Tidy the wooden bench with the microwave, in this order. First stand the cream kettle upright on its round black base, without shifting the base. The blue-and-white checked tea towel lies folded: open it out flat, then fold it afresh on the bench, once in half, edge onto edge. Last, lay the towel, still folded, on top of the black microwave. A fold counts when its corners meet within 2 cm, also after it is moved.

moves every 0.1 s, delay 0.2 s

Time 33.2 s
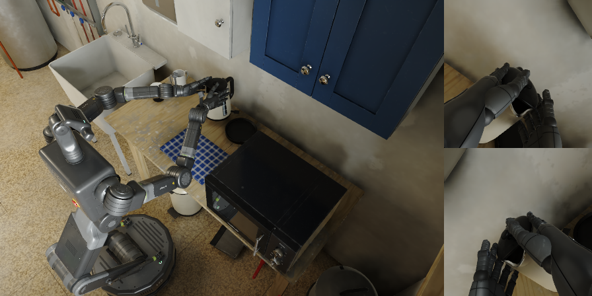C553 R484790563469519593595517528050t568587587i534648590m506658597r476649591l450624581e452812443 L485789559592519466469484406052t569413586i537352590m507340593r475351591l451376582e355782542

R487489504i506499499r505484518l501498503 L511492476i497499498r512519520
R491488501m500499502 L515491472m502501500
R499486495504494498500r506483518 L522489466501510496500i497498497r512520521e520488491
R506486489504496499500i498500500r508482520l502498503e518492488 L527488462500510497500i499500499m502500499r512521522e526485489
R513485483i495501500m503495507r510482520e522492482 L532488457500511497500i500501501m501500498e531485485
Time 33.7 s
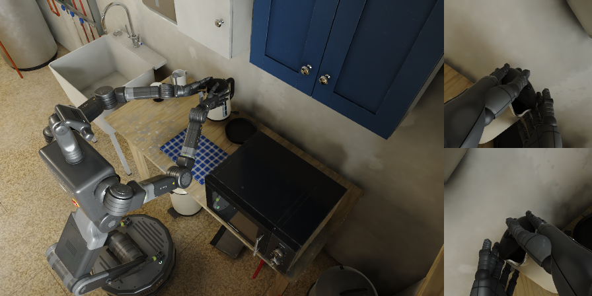C553 R484789562469519593595516528050t568587587i539646591m505659594r474650590l450624581e453811443 L487788558592519465468484407051t569413586i535353591m507340593r476350590l451376582e357782542

R516486479504496499500m505495507e521493482 L535489454i501501501m502500498r510522522e534488481
R517488478504496499500m506494508r511482519e516496482 L536492452500511496500r509523523
R517491478504497499500e514498483 L536496451500511496500m501499497r508524524
R517492479503497498500i499500500m507494508r512482519l500500499e510500485 L535497451500511496500m501499497l500501502
R517493479503496498500m506494508r512482519 L534496451m501499497r508525524
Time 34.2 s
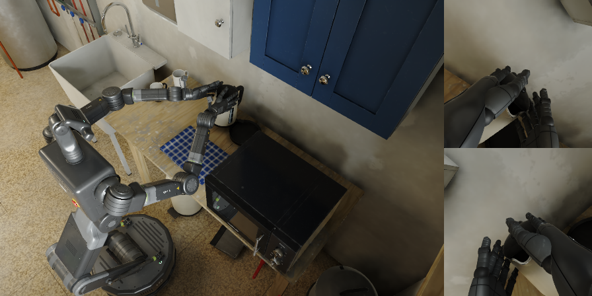C553 R497788551473519594596517524050t568587587i535646593m502659594r473648592l452623584e461811434 L499786547590520461464484408049t569413586i534356596m507340594r479350590l451375581e369778535

R515492481504496499500m506494508r512482519l499501499 L532496452499510497500m501499497r507525524
R512492484504496499500m505493509r512482519l499501499 L529496453499510497500r507526525l500501502
R506492490m505493509l499501499 L522494459m501499497
R499493495m504492509r511481520 L514493464500509496500
R497498500500500500500r511480520l499501498 L496498499500500500500
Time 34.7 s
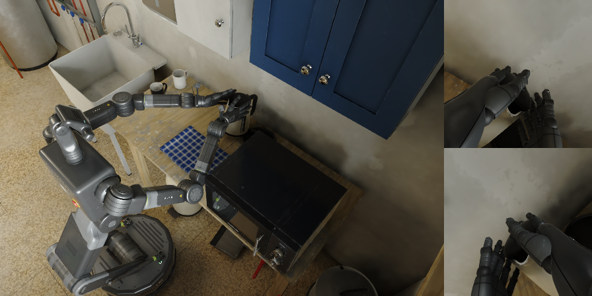C553 R512788538478518596597516519050t568587587i534646593m506659595r476649592l451624582e466812424 L515788534588520457459484410050t569413586i534356596m505339592r477350591l450376582e384774522

Rm503491510r510480521 Ll501500500
Rr509482517l500501499 L491498496m501501500r508523520
Rm497503497r506488511 Lm499502502r506516514
Rm496506494r505489510 Lm499502502r506514512l499498497
Rm497506494r504491509 Lm499500500r506512511
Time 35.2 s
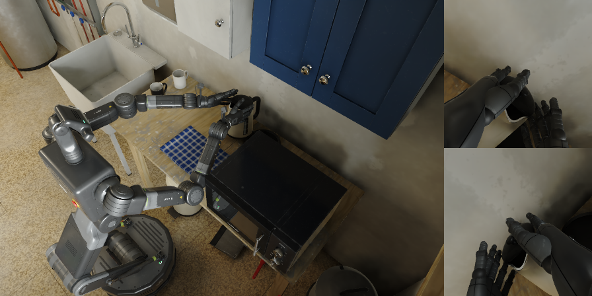C553 R515788535482520596597517515046t568587587i534646593m510650605r482642600l451623583e466812423 L517789536589522460463483409049t569413586i534356596m507341595r478359602l451378585e387772519

Rr503492508 Lr506512511
R492496505r503493507 L497496488r506510509
R490496506r502493507 L495496489r506509509
R487497508r501494506 L493497492m500497496r506509508
R485497509r501494506 L490497494r506508508
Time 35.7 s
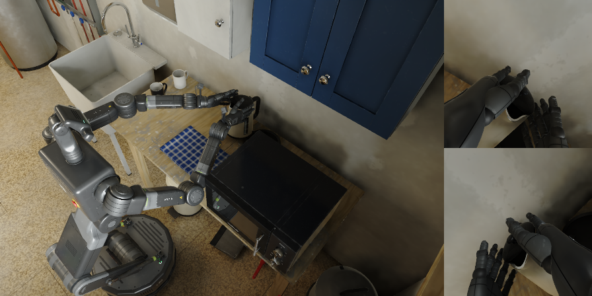C553 R515788535481520596597517516049t568588587i534646593m506657598r482644599l451624582e466812423 L517788535589522459462483409047t569413586i534356596m506345600r478357600l451377584e387772519

R482498511501497500500r500494506 L488497497500504498500m500499498r505507507
R481498512r499494506 L487497498r505507508
R479498513r499494506 L485497501m500501501r505507507
R478499515r499494506 L482497503r506507508
R474500518501497500500r500493509 L479498508500503498500r505505506
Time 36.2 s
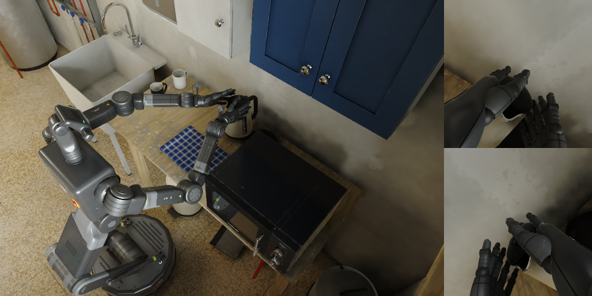C553 R510789539479520596597516517049t568587587i534646593m506657598r479646596l451624582e464813426 L512789537588522458461483409048t569413586i534356596m506343597r477354596l451377583e382774524

R472501521 L477500511r504504504
R470503522r498490512l499498502e495498510 L477501514r502503503
R471505523m499500500l498497503e499496507 L477501514r501502502
R472508522r494489513l497496505e500495506 L478500514r500502502
R473511521r491489512l497495505e498497507 L479499513r502502502
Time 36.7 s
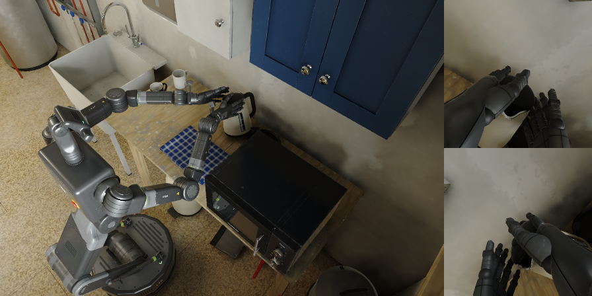C553 R501787545481520596598513517049t568587587i534646593m506657598r483651590l453627578e461814431 L503789542588520456459484410048t569413586i534356596m506343598r480356598l451377583e373776533

R474512520r488489511l496494507e493500509 L480498513r502501502
R474513520r487490510e489503511 L480498513
R474514520r485491509l496493507 L481497514r507501502
R476515519r484492508l495493507 L482499513
R484509514r488495504l494495503 L487502510
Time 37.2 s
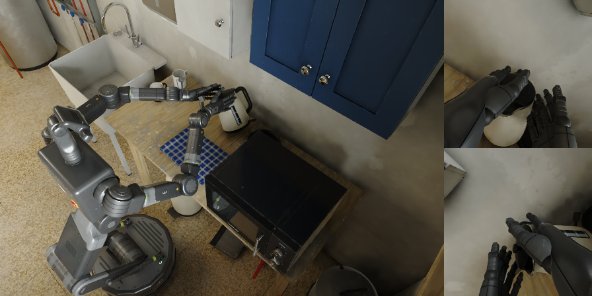C553 R491786552482521596598509517049t568588587i534646593m505657598r487647595l455627579e460812435 L493791549587520456459483411048t569413586i534356596m506343598r474352593l451377583e363776539

R490508507r488497502l494497502 L492500503r500500501l501499499
Rr488498499l494498501 Ll501499498
Rr489500498l495498500 Lm499501502r503500501
R499508500r489500497l496499499 L500498498l500499499
R499508501r489501497l497500498 Lm499502503
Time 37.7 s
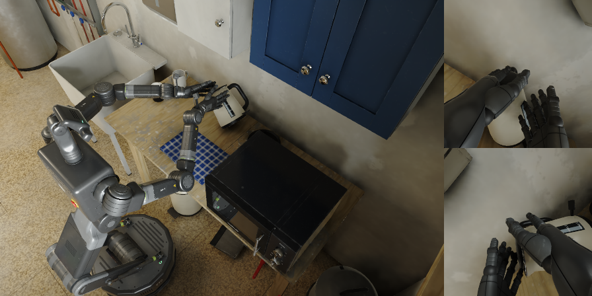C553 R483789558479520596598512519049t568587587i534646593m505657598r478643600l451622585e456812439 L487791554587519456458483411049t569413586i534356596m506342596r477353595l451377583e357775542

Rr490501497l496502496 Lr504500501
R500507500r491501497l496503495 L501499498
R502506498499499504500r492500498l497502496 L502498496502500501500r504499499
R506504496498499502500r493500498 L504498494503500502500m498502503r504498498
R509502493497500501500r493499499 L506497492504500503500
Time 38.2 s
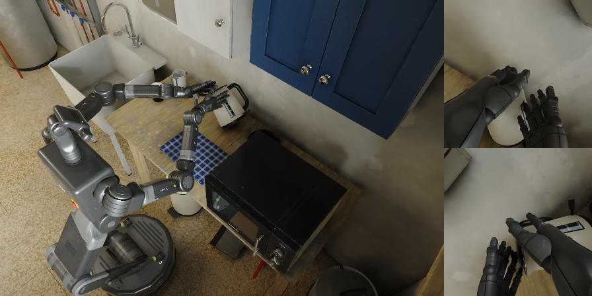C553 R483789558479520596597512519049t568588587i534646593m505657598r475647594l449623582e456812438 L487791554587520456458483411048t569413586i534356596m506342597r477354595l451376582e358775542

R511501492496500500500r494499499l499500499 L507496491504501504500m498502503r503497497
R511500491496500498500r495500498l501500500 L507496489505501504500
R511503491495500497500r496501497l503501500 L508496488505500504500m497503503
R510505492495500496500r497502496l503501501 L509497487505500505500r501497496
R507504495496500496500r498502495 L506498490504500504500m496503503r501497495
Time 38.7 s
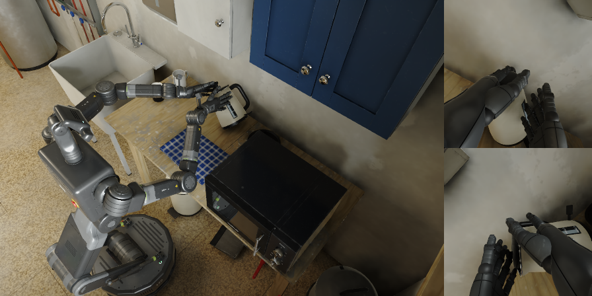C553 R488789556480526594598510518049t568587587i534646593m505657598r472645596l448623581e459811437 L490790551586527456459487410048t569413586i534356596m507342597r478353595l451376582e360773541

R504502497r499503494 L502499495r500497495
Rr500504493 Ll500500499
Rr505504495 Lm495503504r500496494
Rr507502498 L499499499r500496493
Lr501496493
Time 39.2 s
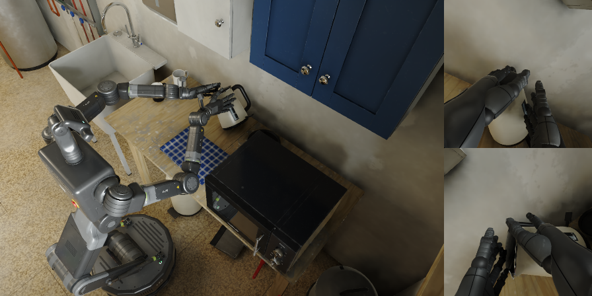C553 R491792553481533593598506518049t568588587i534646593m505657598r470646595l451623583e461810435 L493789547585533458459490409048t569413586i534356595m507344598r478353595l451376582e363771539

Lm495502503r501497494l500499498
R498499500r501502497 Lm495501502r501496493
Lm494501502r501496492
Lr501495491l499497495
Lm495502502r501496491l499497496
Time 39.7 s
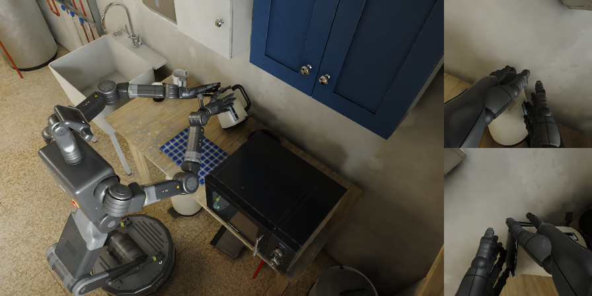C553 R491792554481532593598506518049t568588587i534646593m505657598r477645597l451623583e461810435 L493789547585533458459490409048t569413586i534355595m506343598r477351592l451378585e364771539

Rr499504494 Lr500496492l499498497
Rr499505493 Lm496500500r500501502
Rr499505493 Lm496498497r499503505
R502501498498500499500r500502497 L502501495500500502500
R506504496496500497500r500499501 L506499491502500503500
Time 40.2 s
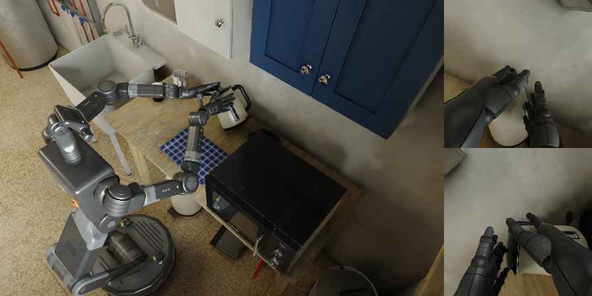C553 R491792554481533593598506518049t568587587i534646593m505657598r477647595l451623583e460810435 L493789548585533459459491409047t569413586i534355595m505345601r478348588l450376582e364771539

R510507494495500495500 L509498487504500504500m497499498r500501502
R510509493495500494500e508495494 L509499486505500505500e513489491
R510509494494500494500l499501498 L509499487505500505500m497498497
R509509495494501494500 L509499488504500505500m497498496
R508510496494500494500 L508500488504500505500
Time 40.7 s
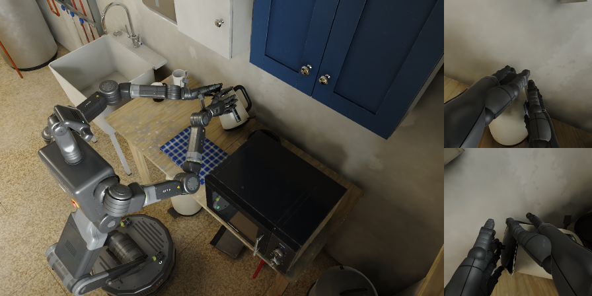C553 R494795552483539590598501517049t568588587i534646593m505657598r477648593l451623583e463809433 L496789544583540461460494409048t569413586i534355595m505344598r477352594l450376582e367768537

R507511496495500495500l500502497 L507498489505500505500m500500498
R506511496495500495500r500497504l500501498 L507498489505500504500m502499499
R505511498495500496500l500501499 L507499490504500504500m503499498
R503510499496499497500m500498502r500497505 L506499492503500503500
R502508500497499498500m500498502 L503499495503500502500
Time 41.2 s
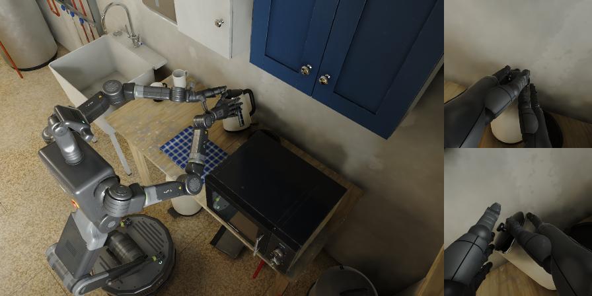C553 R500800549490549586598493516050t568588587i534647592m505658596r477650591l451623583e465807431 L501789538579550465460498408048t569413586i534355595m503345600r477353595l450376582e373764532

R500506501i500498503 L501499497
Ri499497504
Rr499498502
Ri499497504
R496504503499498502500m498499500
